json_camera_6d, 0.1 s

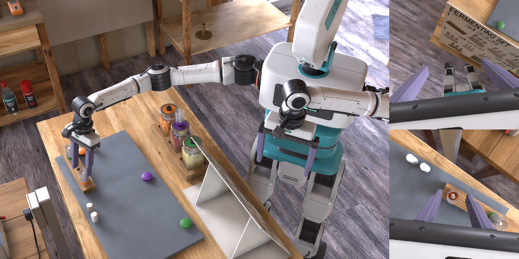R -409 142 1685, -15 84 52, -80 -41 44, 58. L 255 99 1340, 1 72 69, -91 -28 30, 128. Base. Camera 1374, -1 -72 -69
{"right": {"position": [-0.409, 0.142, 1.685], "rotation": [-0.580, 0.351, -0.735, -0.801, -0.408, 0.438], "gripper": 0.058}, "left": {"position": [0.255, 0.099, 1.340], "rotation": [-0.412, 0.631, -0.657, -0.911, -0.280, 0.302], "gripper": 0.128}, "base": [0.000, 0.000, 0.000]}

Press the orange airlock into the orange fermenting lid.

{"right": {"position": [-0.409, 0.160, 1.700], "rotation": [-0.579, 0.349, -0.737, -0.802, -0.408, 0.436], "gripper": 0.050}, "left": {"position": [0.255, 0.099, 1.340], "rotation": [-0.412, 0.631, -0.657, -0.911, -0.279, 0.302], "gripper": 0.128}, "base": [0.000, 0.000, 0.000]}
